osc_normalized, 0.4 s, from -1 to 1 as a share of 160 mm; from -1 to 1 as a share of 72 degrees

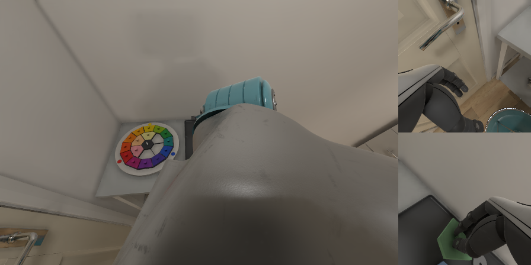R 185 -592 100, 0 0 -100, 41 -91 0, 4, tips 16 35 124, 24 53 126, 6 55 125. L 312 109 172, -37 -30 -88, -87 -22 44, 60, tips 15 -9 124, 21 -84 125, 4 -84 125. Base. Head -73 52. Camera 57 -72 671, 18 -59 -78, -96 -29 0

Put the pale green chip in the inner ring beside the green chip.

[0.580, 0.358, -0.001, 0.000, -0.003, -0.171, 1.00, 0.000, 0.000, 0.000, 0.000, 0.000, 0.000, 0.000, 0.000, 0.000, 0.000, 0.000, 0.000, 0.000, 0.000, 0.000, -0.25, 0.000, 0.000, 0.000, 0.000, 0.000, 0.000, 0.000, 0.000, 0.000, 0.000, 0.000, 0.000, 0.000, 0.000]
